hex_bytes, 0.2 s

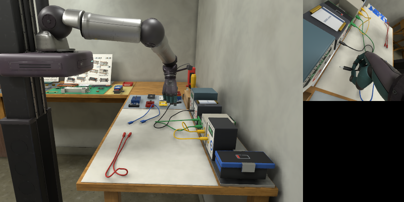R 122 321 1076, 12 96 26, -12 27 -95, 0, tips 16 38 106, 20 52 108, 7 44 69, -10 41 60, -22 41 55. Base. Camera 377, 0 27 96, 100 0 0

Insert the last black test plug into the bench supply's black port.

89680688381A84F902FFF800800800800800800800800800800800800800800800800800800
